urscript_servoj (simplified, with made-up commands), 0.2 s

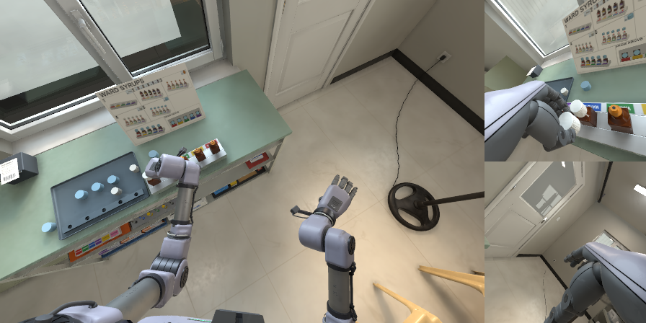R joints -26 7 135 139 57 -140, 390 -304 245, 37 -39 -85, 75 -42 52, 96, tips 15 -12 123, 26 105 124, 5 106 125, -16 106 122, -40 102 103. L joints 2 -3 96 -39 -88 73, 429 352 168, 0 0 -100, -25 -97 0, 26, tips 15 -27 124, 22 -68 125, 5 -68 125, -12 -43 56, -28 -40 51. Torso joints 609. Base. Camera 216 6 916, 36 4 -93, 10 -99 0
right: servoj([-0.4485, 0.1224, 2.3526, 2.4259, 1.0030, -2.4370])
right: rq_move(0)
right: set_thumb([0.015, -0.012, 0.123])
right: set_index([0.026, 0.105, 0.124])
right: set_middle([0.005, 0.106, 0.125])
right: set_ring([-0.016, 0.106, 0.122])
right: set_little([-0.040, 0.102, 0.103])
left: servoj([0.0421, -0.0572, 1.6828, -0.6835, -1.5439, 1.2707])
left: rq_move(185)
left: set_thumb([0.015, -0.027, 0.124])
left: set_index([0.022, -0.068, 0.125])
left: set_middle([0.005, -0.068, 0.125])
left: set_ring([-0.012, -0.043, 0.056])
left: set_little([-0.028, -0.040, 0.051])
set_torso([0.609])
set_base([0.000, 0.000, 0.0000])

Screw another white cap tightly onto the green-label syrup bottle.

right: servoj([-0.4504, 0.1233, 2.3537, 2.4292, 1.0036, -2.4367])
left: servoj([0.1405, -0.1211, 1.5968, -0.7451, -1.5467, 1.2548])
left: rq_move(224)
left: set_thumb([0.017, -0.041, 0.120])
left: set_index([0.022, -0.061, 0.123])
left: set_middle([0.005, -0.061, 0.122])
left: set_little([-0.027, -0.040, 0.051])
